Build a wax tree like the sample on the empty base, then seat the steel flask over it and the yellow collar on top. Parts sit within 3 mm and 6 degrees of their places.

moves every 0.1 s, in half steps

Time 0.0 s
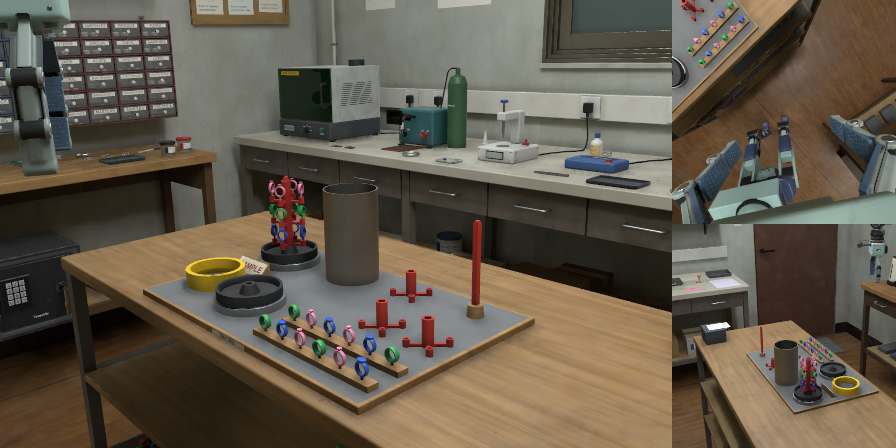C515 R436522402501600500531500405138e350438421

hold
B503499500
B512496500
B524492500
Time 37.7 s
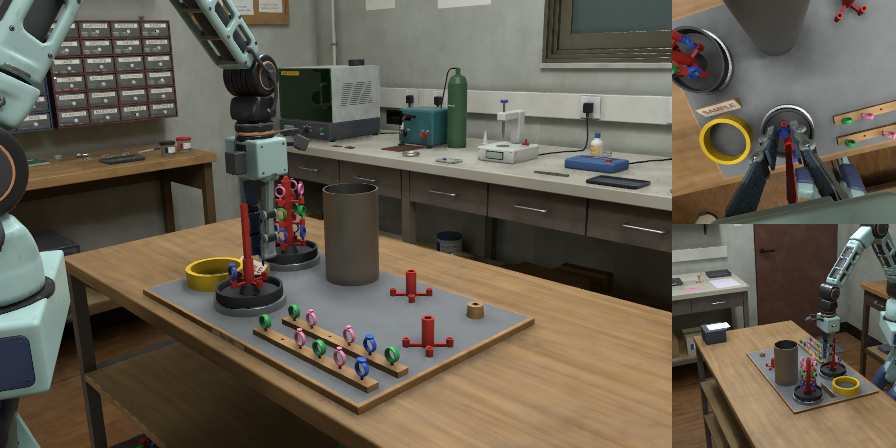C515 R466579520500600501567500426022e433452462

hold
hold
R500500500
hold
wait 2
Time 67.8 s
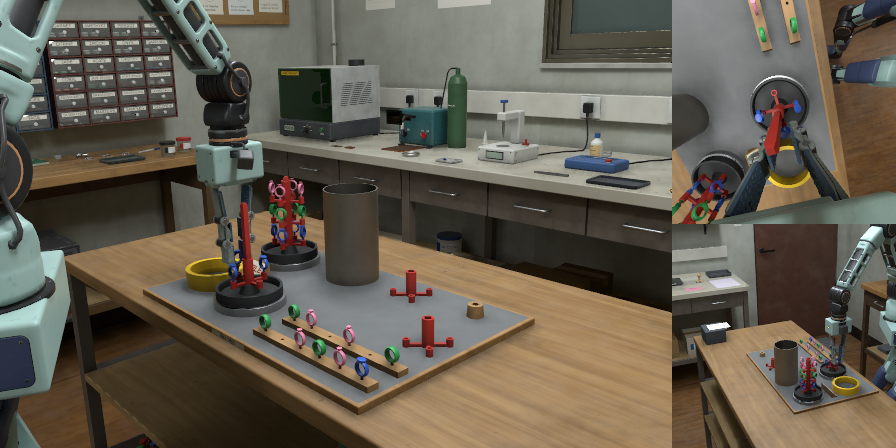C515 R455581520500600501426500432022e422451466

R500510500
R500508500
R500506500
hold
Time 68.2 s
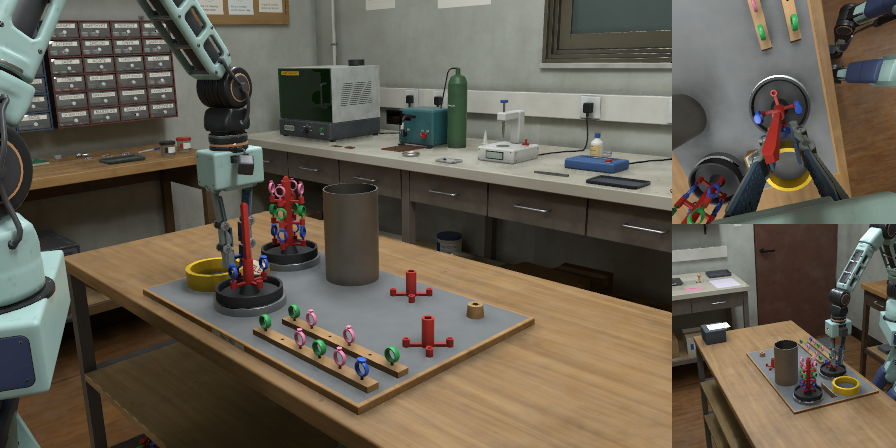C515 R455583521500600501426501432022e422451467

hold
hold
hold
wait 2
R500500500500500500513
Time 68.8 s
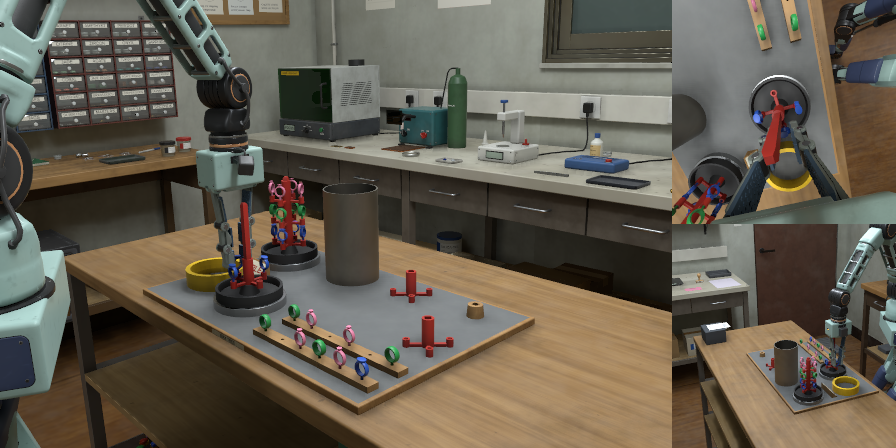C515 R455583520500600501426500432022e422451467

hold
hold
hold
hold
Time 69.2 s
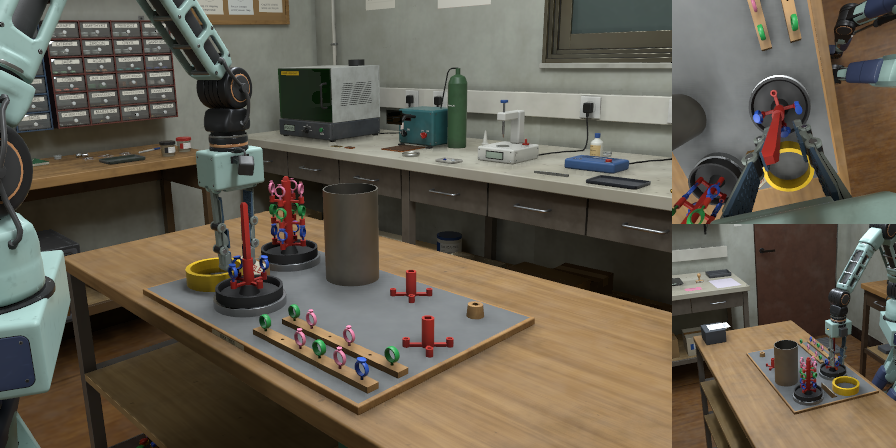C515 R455583520500600501426500432035e422451467

hold
hold
hold
hold
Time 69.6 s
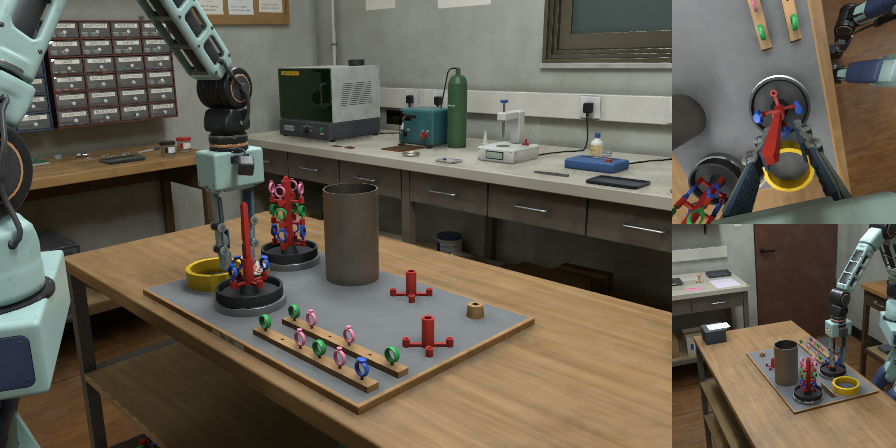C515 R455583520500600501426500432035e422451467

hold
hold
hold
R500484500
R500462500
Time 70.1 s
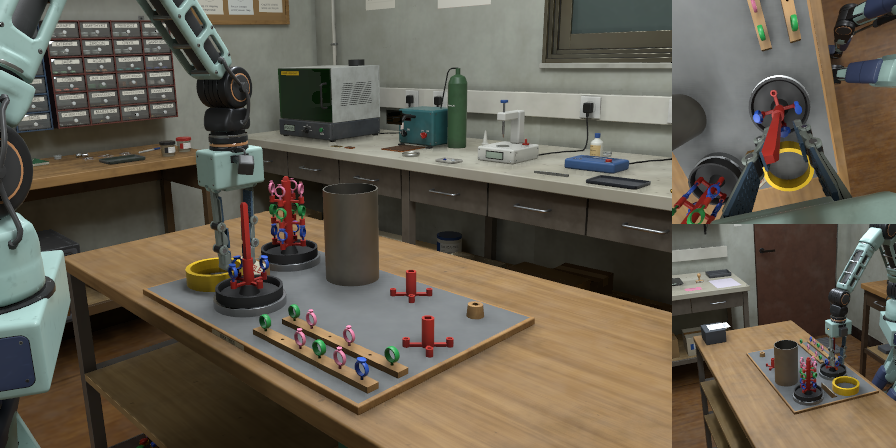C515 R455582520500600501426500432035e422451466

R499426502
R499400502
R502386501500496500500
R501390498500490500500
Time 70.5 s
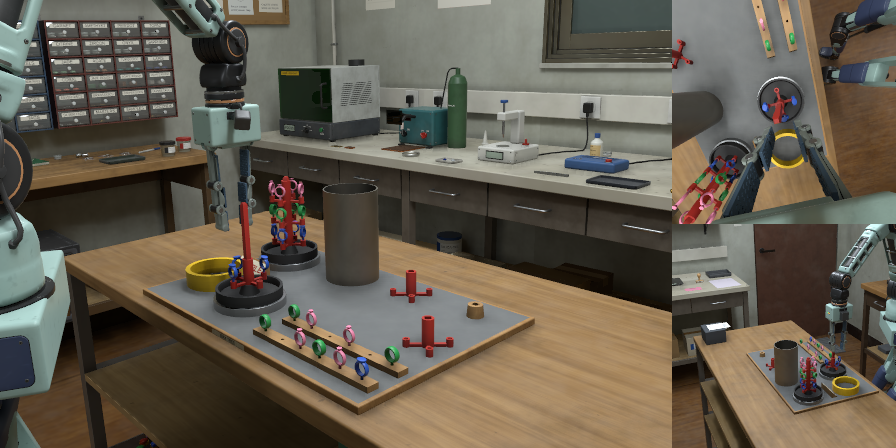C515 R455563521500600501427501432035e417445457

R502404501499470502500
R504420501498450501500
R508434502498440501500
R513440500500436500500
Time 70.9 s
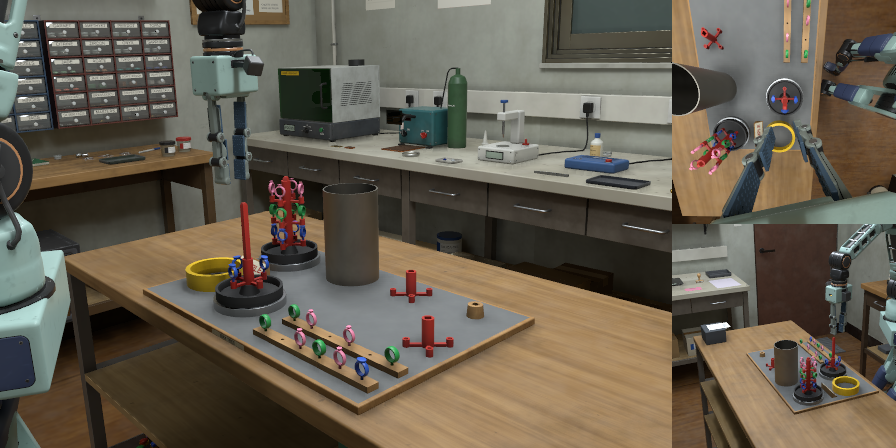C515 R456544521500600501452500412035e415442450

R525448499500436500500
R538462499500438500500
R542494500499438502500
R538526499499438502500
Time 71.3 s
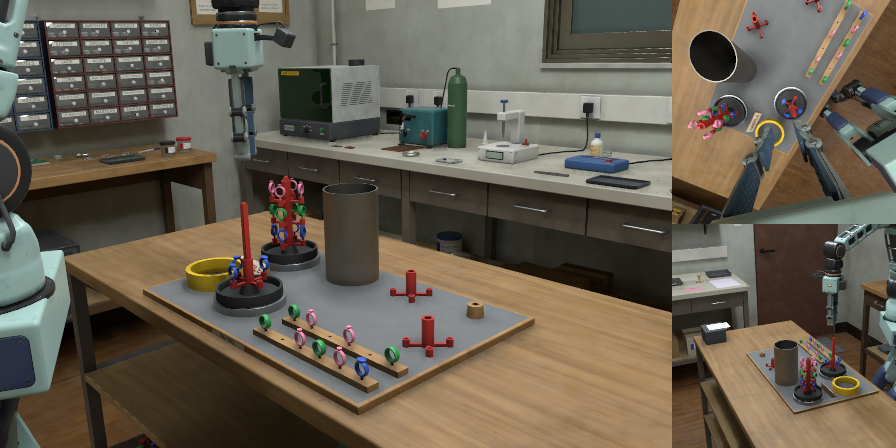C515 R463537521499600501497501400035e417442449

R525550499500440500500
R515560500500438500500
R504564499500436500500
R502568501500440500500
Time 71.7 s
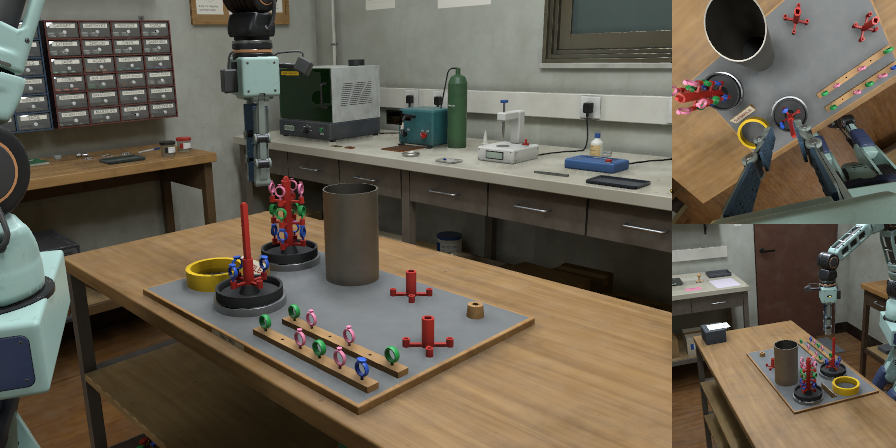C515 R466549521499600500543501410035e423445453

R501584498501454498500
R500600500501472498500
R498596499500488500500
R498584499
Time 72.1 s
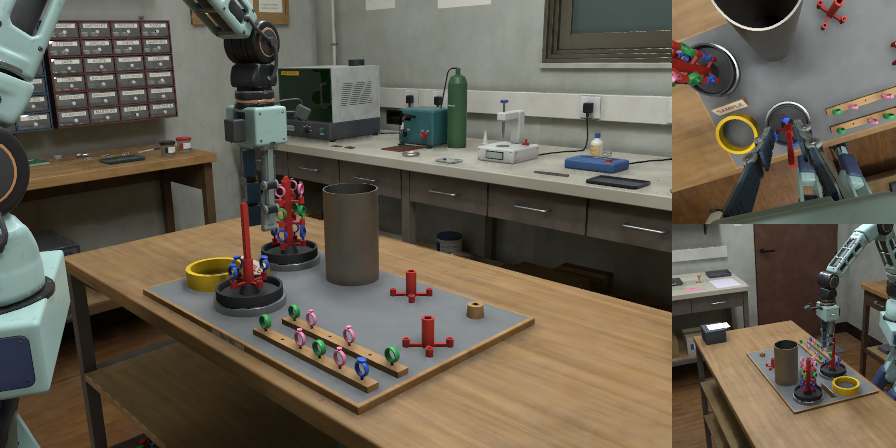C515 R466569521499600499563500422035e429449459

R501556498
R501534498
R500516500
hold
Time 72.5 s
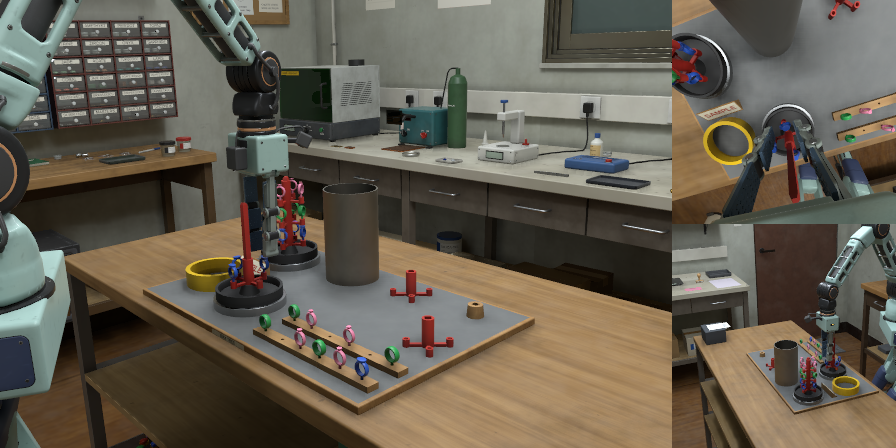C515 R466578520499600500563500422035e431452463

hold
R500498500
hold
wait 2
R500508500500492500500
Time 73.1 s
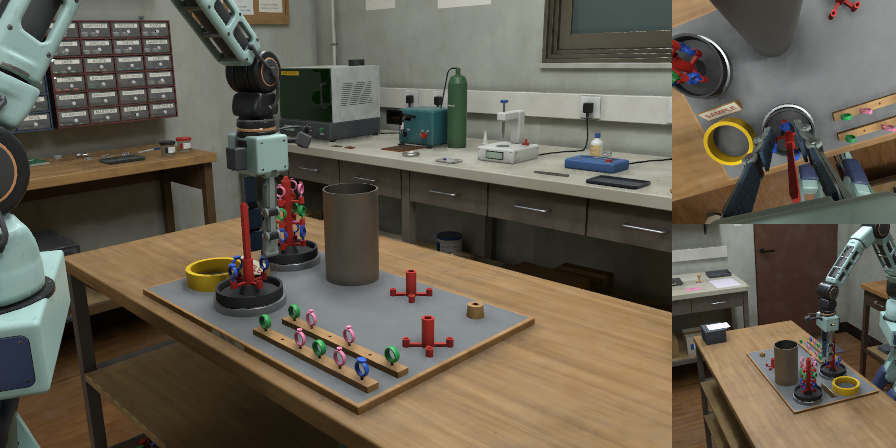C515 R466578520499600500563500423035e431452463

R501518502499484502500
R502524501499484502500
R500524500499488502500
R498518499
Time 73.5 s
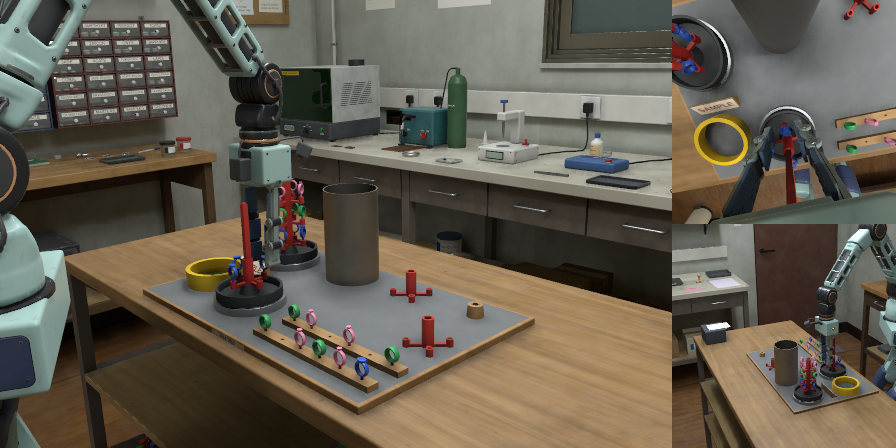C515 R466583520498600499571501430035e434454464

R500512500500498500500
hold
hold
hold
hold
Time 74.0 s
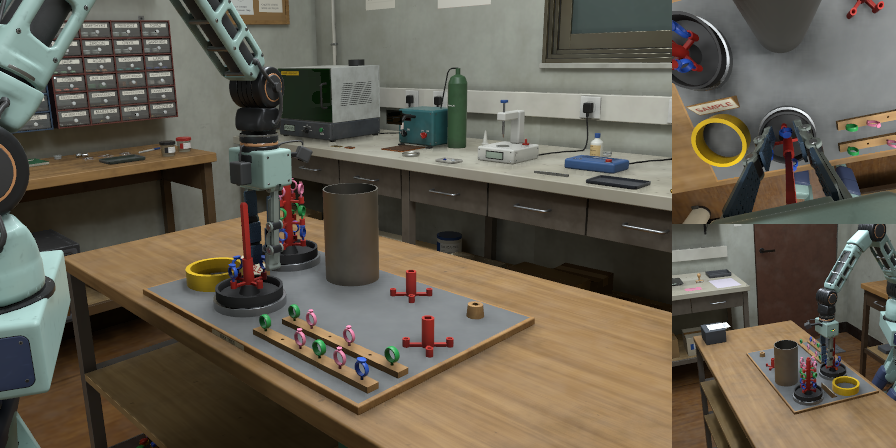C515 R466583520498600499571501430035e434455465

R500500500500500500486
hold
hold
hold
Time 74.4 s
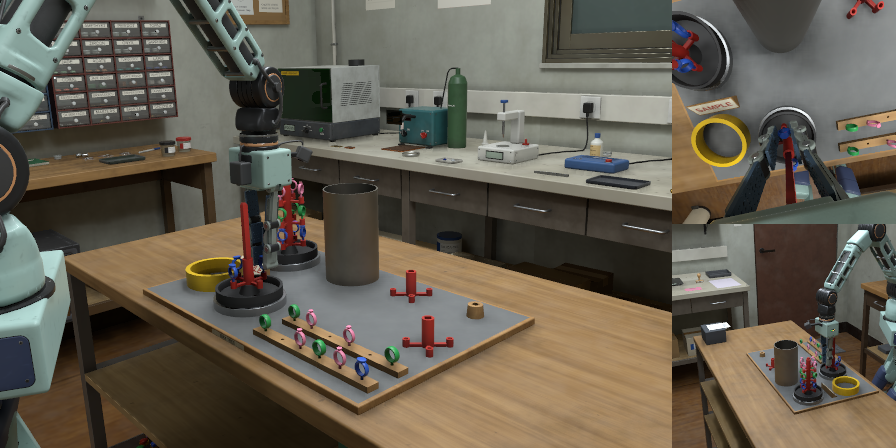C515 R466583520498600499571501430022e434455465

hold
hold
hold
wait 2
R500494500
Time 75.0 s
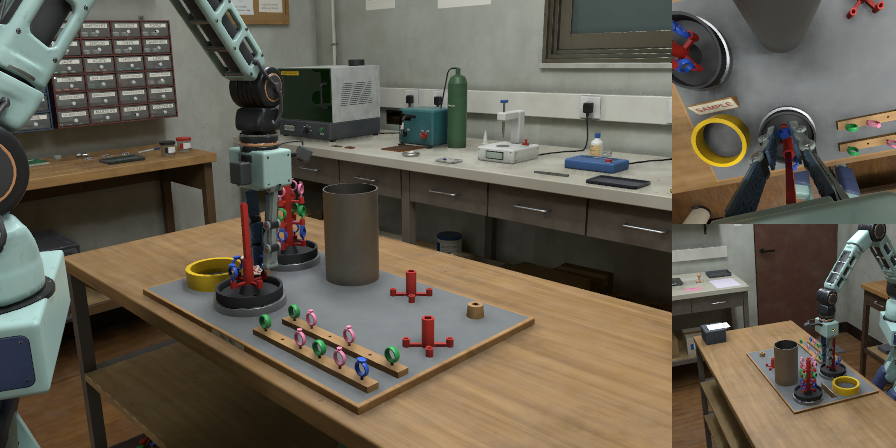C515 R466583520498600499571501430022e434455465

R500490500
R500488500
R500488500
hold
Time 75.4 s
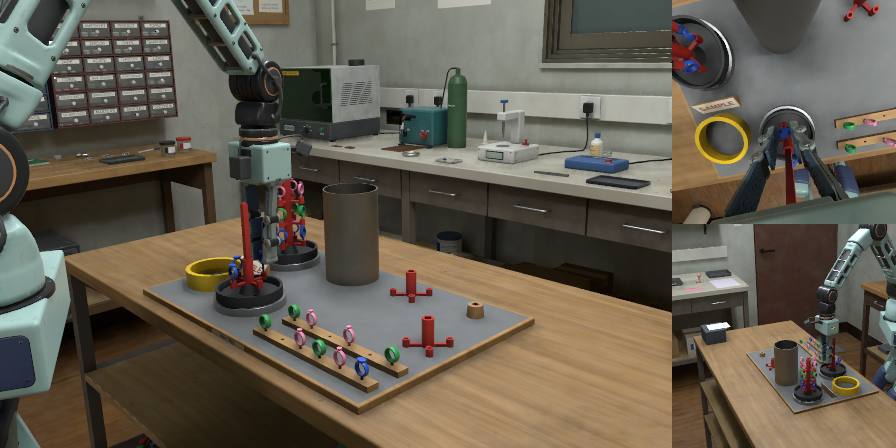C515 R466581521498600499571501430022e434454464

hold
R500498500499506498500
R499496502497510495500
R498496501497508495500
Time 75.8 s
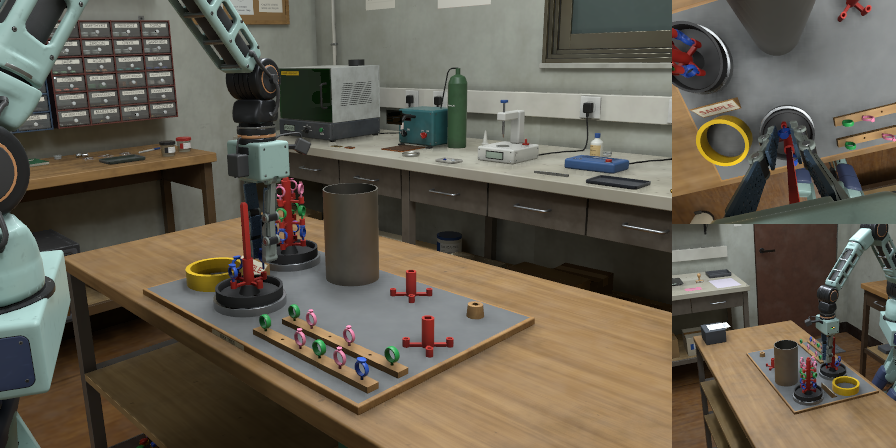C515 R466580521500600498568498427022e432453464

hold
hold
hold
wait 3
R500504500500498500500
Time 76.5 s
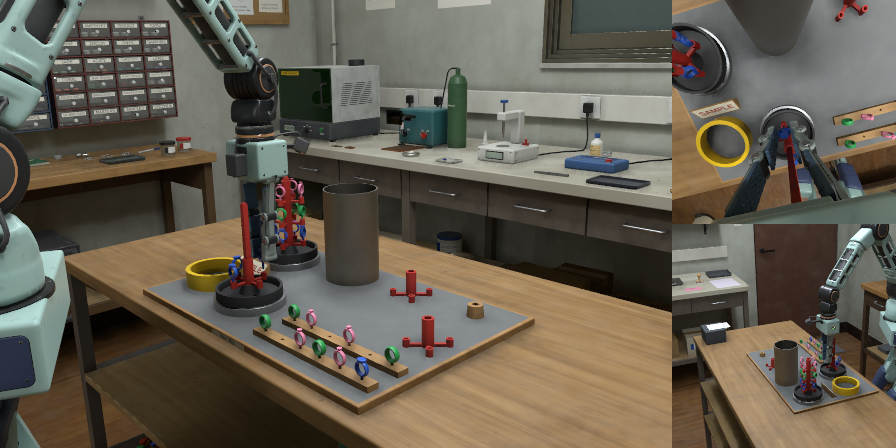C515 R466580521501600498567498426022e432453465

R501508498501498502500
R501512498501498502500
R500512500
R499508502
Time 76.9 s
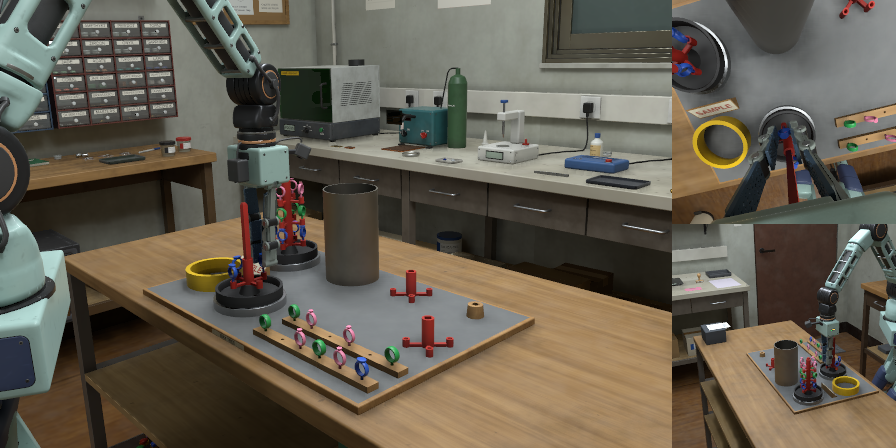C515 R466583520500600498568499427022e433454465

R499506502
R500504500
hold
hold
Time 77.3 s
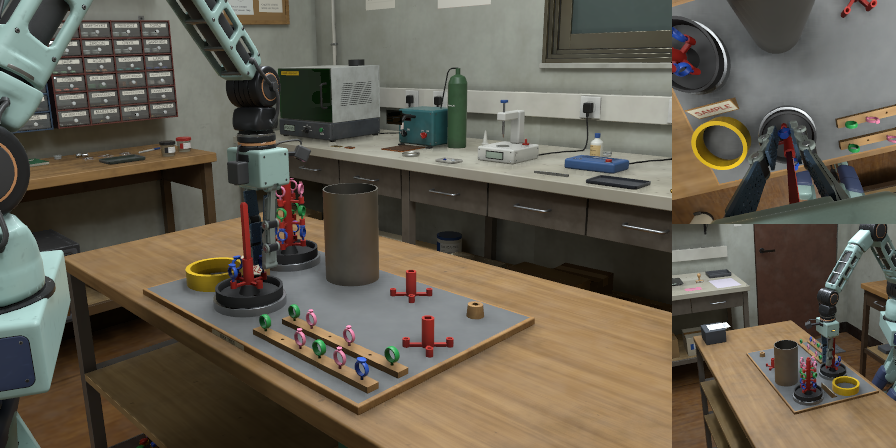C515 R466583520500600498568499427022e433454466

R500500500
hold
hold
hold
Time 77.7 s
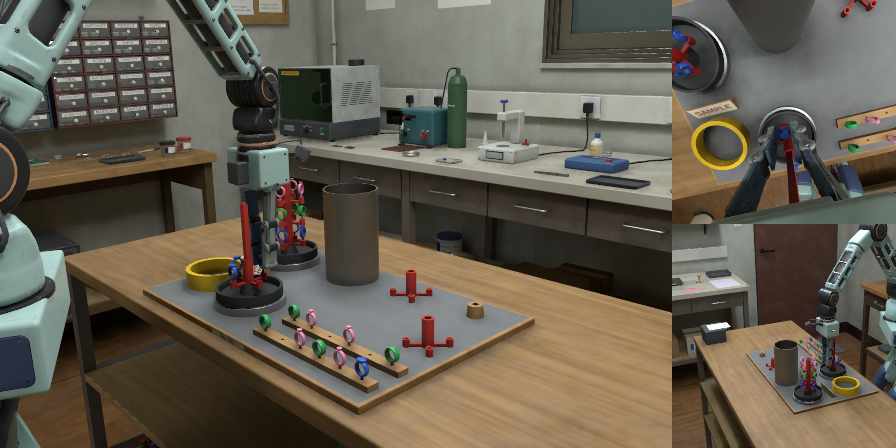C515 R466583520500600498568499427022e433454466

hold
hold
hold
R500500500500500500513
